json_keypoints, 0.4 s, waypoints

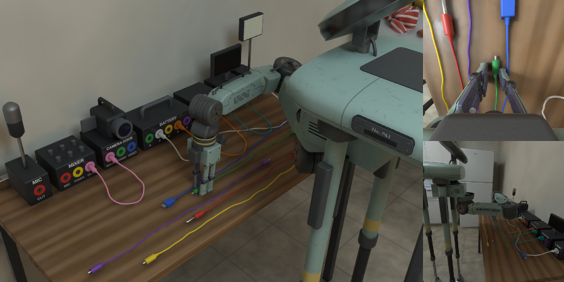R 490 167 21, 0 7 -100, 100 4 0, 23. Base. Camera -337 893 905, 61 -57 -55, -68 -74 0
{"arm": {"points": [490.2, 158.3, 141.1, 468.7, 166.0, 21.4, 511.4, 167.6, 21.4]}, "base": [0.0, 0.0, 0.000]}

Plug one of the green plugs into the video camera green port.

{"arm": {"points": [490.3, 158.3, 141.2, 480.1, 166.4, 21.5, 500.1, 167.1, 21.5]}, "base": [0.1, 0.0, 0.000]}
